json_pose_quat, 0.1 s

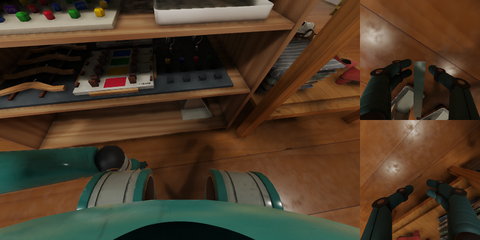R 299 -561 403, 0 0 -100, 51 86 0, 26, tips 0 -22 145, 12 21 146, -12 21 146. L 235 188 104, -2 1 -100, 60 -80 -2, 34, tips 0 26 145, 12 -25 147, -12 -24 146. Base. Head 0 57. Camera 155 0 660, 54 0 -84, 0 -100 0
{"right": {"position": [0.299, -0.561, 0.403], "rotation": [0.002, 0.262, 0.965, -0.001], "gripper": 0.026, "thumb": [0.000, -0.022, 0.145], "index": [0.012, 0.021, 0.146], "middle": [-0.012, 0.021, 0.146]}, "left": {"position": [0.235, 0.188, 0.104], "rotation": [0.010, -0.949, -0.315, 0.006], "gripper": 0.034, "thumb": [0.000, 0.026, 0.145], "index": [0.012, -0.025, 0.147], "middle": [-0.012, -0.024, 0.146]}, "base": [0.000, 0.000, 0.000], "head": [0.000, 1.001]}

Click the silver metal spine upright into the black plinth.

{"right": {"thumb": [0.000, -0.022, 0.146], "index": [0.012, 0.021, 0.147], "middle": [-0.012, 0.021, 0.147]}, "left": {"position": [0.236, 0.188, 0.101], "rotation": [0.010, -0.949, -0.316, 0.005], "middle": [-0.012, -0.025, 0.146]}, "head": [0.002, 1.001]}
